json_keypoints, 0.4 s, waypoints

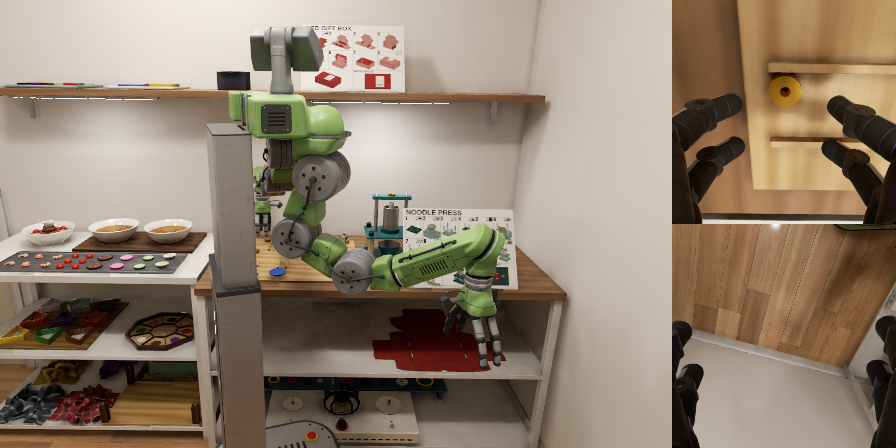R 378 -422 927, 0 0 -100, 0 100 0, 126, tips 18 -74 147, 18 74 147, -18 74 147, -18 -74 147. L 102 792 843, 0 0 -100, -33 -95 0, 60, tips 19 38 146, 18 -38 146, -18 -38 146, -18 38 146. Base. Camera -232 -1230 1522, 31 90 -30, 95 -32 1
{"right": {"points": [378.4, -422.1, 1046.5, 378.2, -495.1, 926.5, 378.2, -349.0, 926.5], "thumb": [18.4, -73.8, 146.7], "index": [18.4, 73.7, 146.7], "middle": [-18.4, 73.7, 146.7], "ring": [-18.4, -73.7, 146.7]}, "left": {"points": [101.5, 792.2, 963.4, 88.9, 754.4, 843.4, 114.9, 829.9, 843.5], "thumb": [18.5, 38.1, 146.1], "index": [18.4, -37.7, 146.0], "middle": [-18.4, -38.5, 146.2], "ring": [-18.4, 38.4, 146.3]}, "base": [0.0, 0.0, 0.000]}

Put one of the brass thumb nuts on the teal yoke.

{"right": {"points": [378.7, -422.4, 1046.3, 378.5, -495.4, 926.3, 378.5, -349.3, 926.4]}, "left": {"points": [101.6, 791.6, 954.6, 90.0, 759.0, 834.6, 112.5, 824.6, 834.6], "thumb": [18.5, 30.1, 146.1], "index": [18.4, -29.7, 146.0], "middle": [-18.4, -30.0, 146.2], "ring": [-18.4, 29.9, 146.3]}, "base": [0.1, -0.1, 0.000]}
